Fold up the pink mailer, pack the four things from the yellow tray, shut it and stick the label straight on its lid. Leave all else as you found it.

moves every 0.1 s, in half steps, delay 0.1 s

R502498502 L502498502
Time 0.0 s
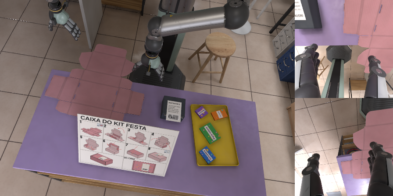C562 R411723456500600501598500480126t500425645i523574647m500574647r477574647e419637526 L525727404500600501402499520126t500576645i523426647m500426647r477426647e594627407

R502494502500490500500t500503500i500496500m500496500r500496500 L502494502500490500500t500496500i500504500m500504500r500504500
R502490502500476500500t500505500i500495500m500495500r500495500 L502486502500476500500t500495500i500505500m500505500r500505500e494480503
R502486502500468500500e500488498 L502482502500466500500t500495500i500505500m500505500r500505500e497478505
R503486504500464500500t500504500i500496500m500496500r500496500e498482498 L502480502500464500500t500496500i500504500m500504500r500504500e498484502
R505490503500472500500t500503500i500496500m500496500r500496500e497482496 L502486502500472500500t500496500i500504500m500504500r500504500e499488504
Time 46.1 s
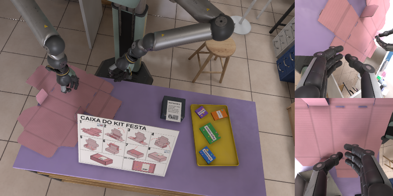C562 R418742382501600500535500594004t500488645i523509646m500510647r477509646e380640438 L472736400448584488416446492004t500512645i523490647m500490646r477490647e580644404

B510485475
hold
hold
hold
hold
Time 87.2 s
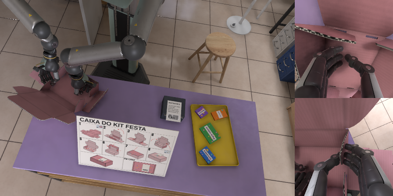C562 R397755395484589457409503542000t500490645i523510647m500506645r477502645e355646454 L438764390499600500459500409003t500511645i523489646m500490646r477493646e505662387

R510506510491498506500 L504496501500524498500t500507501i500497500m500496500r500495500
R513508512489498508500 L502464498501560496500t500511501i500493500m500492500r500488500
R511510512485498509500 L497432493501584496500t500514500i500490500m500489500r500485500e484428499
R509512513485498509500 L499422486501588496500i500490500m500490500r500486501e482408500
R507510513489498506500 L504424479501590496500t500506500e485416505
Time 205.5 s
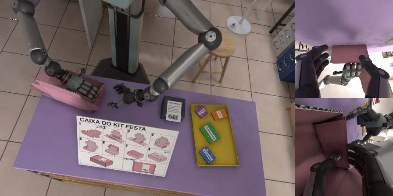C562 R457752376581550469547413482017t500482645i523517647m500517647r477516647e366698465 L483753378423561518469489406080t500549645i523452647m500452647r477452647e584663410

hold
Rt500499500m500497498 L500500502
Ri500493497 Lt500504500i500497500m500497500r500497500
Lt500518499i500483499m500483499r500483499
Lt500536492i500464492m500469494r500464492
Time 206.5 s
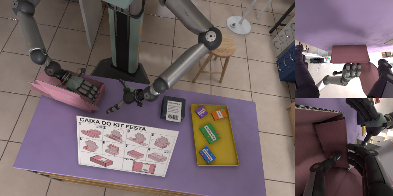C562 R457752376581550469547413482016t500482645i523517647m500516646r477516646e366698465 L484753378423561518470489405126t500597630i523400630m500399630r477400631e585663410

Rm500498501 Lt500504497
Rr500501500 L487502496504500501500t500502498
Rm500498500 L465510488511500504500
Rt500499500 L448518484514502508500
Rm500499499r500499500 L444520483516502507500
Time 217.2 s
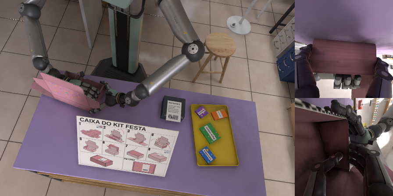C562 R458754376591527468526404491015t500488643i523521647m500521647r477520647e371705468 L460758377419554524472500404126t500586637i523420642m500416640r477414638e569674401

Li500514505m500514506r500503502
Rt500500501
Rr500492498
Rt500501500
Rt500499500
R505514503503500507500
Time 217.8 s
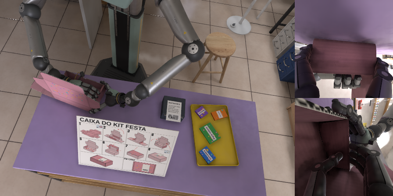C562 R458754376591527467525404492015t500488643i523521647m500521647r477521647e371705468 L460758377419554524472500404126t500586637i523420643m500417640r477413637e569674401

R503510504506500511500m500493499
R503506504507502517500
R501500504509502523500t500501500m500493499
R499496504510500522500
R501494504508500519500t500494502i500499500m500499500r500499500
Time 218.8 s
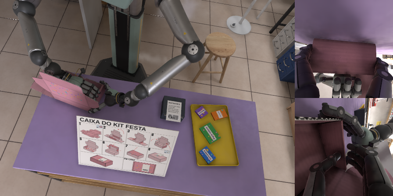C562 R458750376583547470544412484017t500482644i523517647m500516647r477517646e367699465 L459758378419554524472500404126t500586638i523420642m500417640r477413637e569674401

hold
hold
R489492506e491490498
R478486512
R469482516
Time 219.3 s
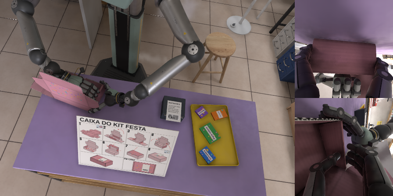C562 R456749377583547470545412484017t500482645i523517647m500516647r477517646e366698465 L459758378419554524472500404126t500586638i523420642m500417640r477413637e569674401

R467482519
R467482519
R469484518
R478488512
hold
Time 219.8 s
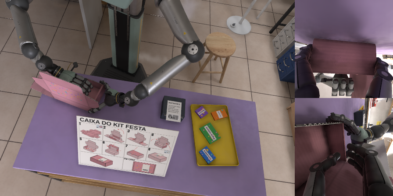C562 R448745381583547470545412484017t500482645i523517647m500516647r477517646e359696471 L459758378419554524472500404126t500586638i523420642m500417640r477413637e569674401

hold
hold
R467490519476482513500t500497501i500503500m500503500r500503501
R433480533450464526500t500494501i500506500m500507500r500506501
R418476538443458532500t500491500i500509500m500510499r500509500
R418478540441458532500t500489500i500511500m500511499r500511500
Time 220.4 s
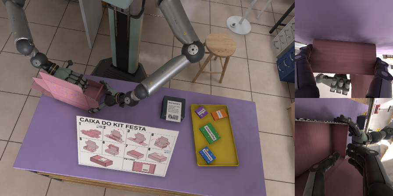C562 R439742385582551472555418512024t500479645i523520647m500520647r477520647e350688475 L459758378419554524472500404126t500586638i523420642m500417640r477413637e569674401

R422478540441458532500t500489500i500510500m500510500r500510500
R422478540441456532500m500507500
R423484535445456529500
R421492532445454529500
R421500532445452529500e474452523
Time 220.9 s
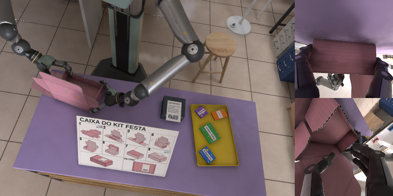C562 R419738394577559474558453566046t500467645i523531647m500531647r477531647e340677484 L459758378419554524472500404126t500586638i523420642m500417640r477413637e569674401

R422502529444450527500
R422502528444450527500
R424504527446450527500
R422506529446450527500
R424510527446450525500
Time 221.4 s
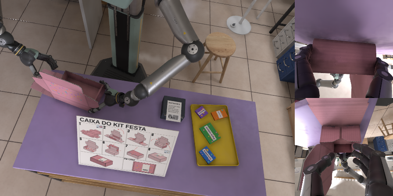C562 R398738402572565476524509597048t500467645i523532647m500532647r477531647e334666492 L459758378419554524471500404126t500586638i523420642m500417640r477413637e569674401

R423522525445448523500 Li500515506m500512506r500503502
R427534520447448521500
R425542521445448519500
R428544518445448519500
R432552517443450519500
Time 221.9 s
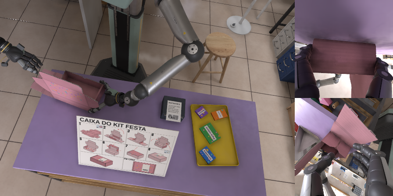C562 R375747409570567476469559574048t500467645i523532647m500532647r477531647e332661496 L459758378419554524471500404126t500586638i523420643m500416640r477412637e569674401

R436562515441452520500
R445574513439456520500
R455580509440460518500
R475552507462476512500
R493516503
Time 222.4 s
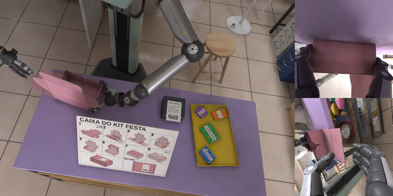C562 R360765412570564470438576517048t500467645i523532647m500532647r477531647e334668493 L459758378419554524471500404126t500586638i523420643m500416640r477412637e569674401

hold
R504498501500500500500
hold
hold
hold
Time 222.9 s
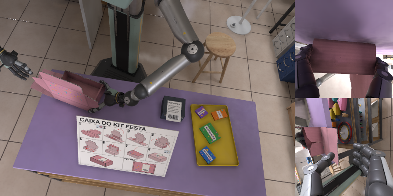C562 R359766412570564469437576514048t500467645i523532647m500532647r477531647e334668493 L459758378419554524471500404126t500586638i523420643m500416640r477412637e569674401

hold
hold
R502498500
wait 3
R511536504498500500500
R519574502496502499500 L502504502
R530582498495502497500 L502504502
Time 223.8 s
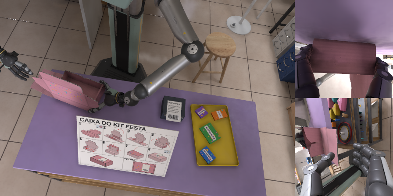C562 R360769412570564468437576513048t500467645i523532647m500532647r477531647e335670492 L459758378419554524471500404126t500586638i523420643m500416640r477412637e569674401

R535568491497500496500
R531538492
R521502494
R514460497
R514428497
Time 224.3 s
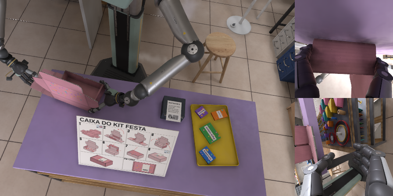C562 R367782410571562467438578512048t500467645i523532647m500532647r477531647e338678489 L459758378419554524471500404126t500586638i523420643m500416640r477412637e569674401

R519410494
R529406492500500500500
R542410488
R554414483498500500500
R561424478490500502500
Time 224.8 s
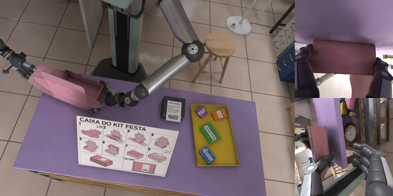C562 R375758407571562466438578512048t500467645i523532647m500532647r477531647e332665497 L460758378419554524471500404126t500586638i523420643m500416640r477412637e569674401

R563438478483498505500
R567452477481498506500t500499499
R570460474481500506500e500496492
R563474478483500505500e502496489
R557480481483500505500t500497500
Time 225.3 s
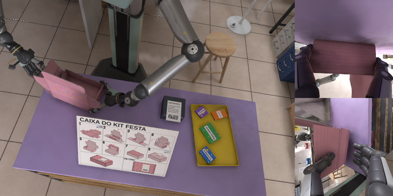C562 R391745401569560458435576501047t500468644i523532647m500532647r477531647e332663498 L460758378419554524471500404126t500586638i523420643m500416640r477412637e569674401

R548488486487500505500
R539494492489500504500t500497501
R535500491489502504500
R537506491489502506500
R535512489492504512500
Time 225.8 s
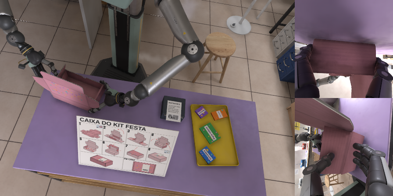C562 R404743396565557450431572492048t500466644i523532647m500532647r477531647e333665495 L459758378419554524471500404126t500586638i523420643m500416640r477412637e569674401

R531516492495506515500
R526518495496508519500t500498501
R518518499498510521500
R515516505500510522500
R512512508502510520500
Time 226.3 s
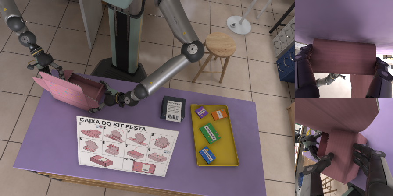C562 R410747394552564444420559494050t500465645i523532647m500532646r477533647e334667491 L459758378419554524471500404126t500586638i523420643m500416640r477412637e569674401

R508510509502508512500
Rt500501500m500499500
hold
Rt500502500
R503504506501500504500t500501500i500501500r500499499
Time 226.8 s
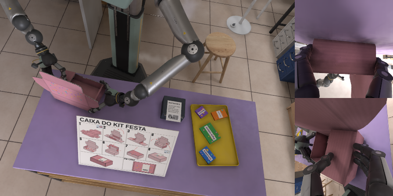C562 R410748395544568442415553498051t500464645i523532647m500533647r477533647e334667490 L459758378419554524471500404126t500586638i523420643m500416640r477412637e569674401

R510506508505506515500
R516508511507514527500t500502500m500499500r500499500
R519510513509520537500r500499500
R519510515510524541500t500502500i500499500m500499500r500500501
R516504511510524539500t500504499i500498500m500498500r500498500
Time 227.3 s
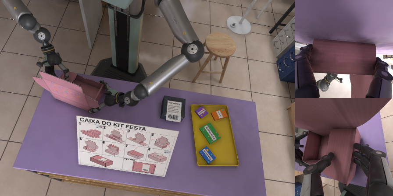C562 R413750397522578442407534510050t500466645i523533647m500533647r477533647e339665478 L459758378419554524471500404126t500586638i523420643m500416640r477412637e569674401

R514500508507522535500t500506498i500496499m500497499r500497499
R509500506504518530500
R505506505502514522500t500506499i500496499m500495499r500495499
R503504504503508514500t500504500i500498500r500496500
Rt500502500
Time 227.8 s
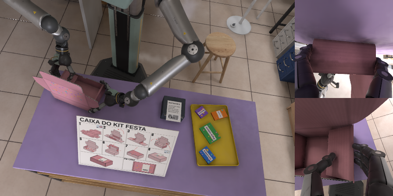C562 R414750398493582444404510526046t500470644i523529646m500533646r477533646e351665461 L460758378419554525471500404126t500585638i523420643m500416640r477412637e569674401

Rt500500501m500496500r500497500
Rt500499500i500501500m500497500r500498500
R498502502500502500500t500499500
R498506502500504502500t500498500i500502500m500498500r500499500
R497512505503508504500t500497501i500502501
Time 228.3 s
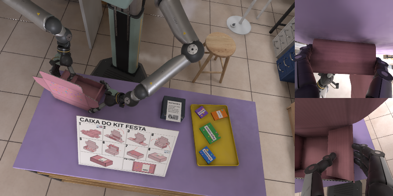C562 R414751398490582444404507528045t500470644i523529646m500533647r477533647e354665458 L460758378420554525471500404126t500585638i523420643m500416640r477412637e569674401

R501518506506512511500t500496501i500503501m500499500e545506459
R507524507508514519500t500498501i500501501m500498500r500498500e572498433
R507528505504514520500i500499500e585490432
R501530504501512518500t500502500i500499500m500499500r500499500e577490446
R497530505500508512500t500504499i500497499m500497499r500497499e550496466
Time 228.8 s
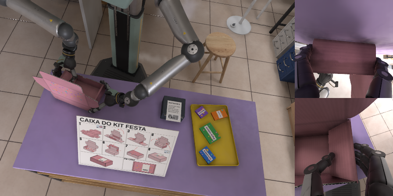C562 R415756399475582449407495537047t500468645i523532647m500532647r477533647e370664444 L460758378419554525471500404126t500585638i523420643m500416640r477412637e568674401

R493526505499504504500t500511497i500493498m500493498r500493498e522500488
R489518504496498499500t500519494i500488497m500488497r500488497e495498505
R489510504493496497500t500524492i500486497m500486497r500486497e478502512
R493504503493496495500t500519493m500488498r500488498
R494502503493494493500t500516494i500485497m500486497r500486497
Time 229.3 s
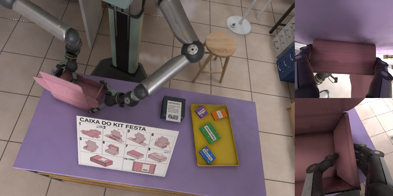C562 R413760399472580446408493538026t500481642i523525645m500525645r477525645e371664444 L460758378420554525471500404126t500585638i523420643m500416640r477412637e569674401

R494500503492490489500t500511497i500486497m500486497r500486497
R493500503491486485500
R489500504491486483500t500513496
R486498503489486484500t500516494i500487497m500488498r500488498e437472553
R486498503491488487500t500517493e446480547 Lt500480509m500514507r500505503
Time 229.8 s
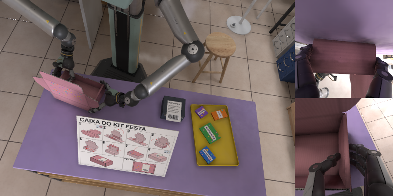C562 R412760400487577438404507529017t500484642i523518645m500518644r477518644e355658455 L460758378419554524471500404126t500585638i523420643m500416640r477412637e569674401

R488498502496492491500t500519492e466490535
R494498501500498498500t500522490m500490497e487504515
R498496500501504506500e507514495
R498496500502508508500t500521491m500492498r500493499
R498498500502506508500t500515494i500494498m500495499r500495499
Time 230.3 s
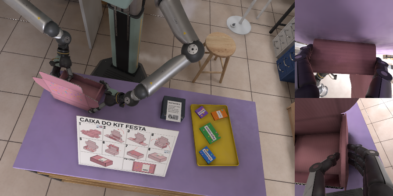C562 R411760400490577436404509526016t500483644i523516646m500516645r477517645e353660458 L459758378419554524471500404126t500586638i523420643m500416640r477413637e569674401

R498500500501504506500m500494498
R498500502499504504500t500518492i500492497m500492497r500493498
Rt500520491i500490497m500491497r500491498
Rt500522489i500489496m500489496r500490497
hold
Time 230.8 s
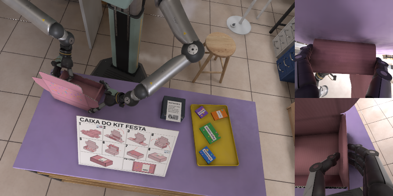C562 R411760400485576437405505529016t500483644i523517646m500517646r477517645e355662456 L459758378419554524471500404126t500586638i523420643m500416640r477413638e569674401

Rt500523489i500488495 Lm500513505r500504502
Ri500488496r500489497
Rt500517493i500491497m500491497r500492498
Rt500506498i500497499m500497499r500497499
R501498504t500500501i500499500m500501501r500501501
Rt500508497i500495498m500497499r500496499
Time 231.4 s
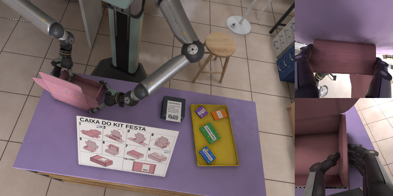C562 R410760400485576437405505530017t500482644i523517646m500517646r477517646e355662456 L459758378419554524472500404126t500586638i523420643m500418640r477413638e569674401

R499498504t500517493i500491497m500492498r500492498
R496496503t500520491i500490496m500490496r500490496
R496496503i500490497r500490497
R494496503m500491497r500491497
hold
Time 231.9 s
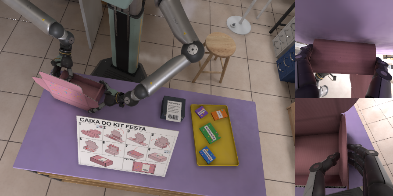C562 R410760401485576437405505529016t500483644i523516646m500516646r477516646e354662456 L459758378419554524471500404126t500586638i523420643m500418640r477413637e569674401

R494498503
hold
R494500503
hold
R494500503
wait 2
R502502498509504504500t500510496i500495499m500496499r500496499 Lt500478509m500510505
R507502495513508506500t500501500i500499500m500499500r500500501
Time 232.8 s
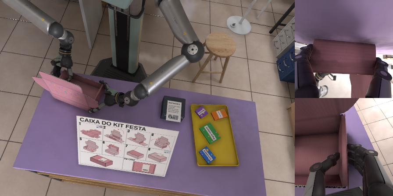C562 R410760401485577438405505530016t500482644i523516646m500516646r477516646e356663456 L459758378419554524471500404126t500586638i523420643m500418640r477413637e569674401

R507504497509506504500t500499500i500501500m500501500r500501500
R504510499504502501500t500502500i500497500m500498500r500498500
R500510500502498498500t500512496i500491497m500492498r500492497
R498506502499496494500t500521491i500486495m500487496r500487496
Rt500524488i500485494m500486494r500485494
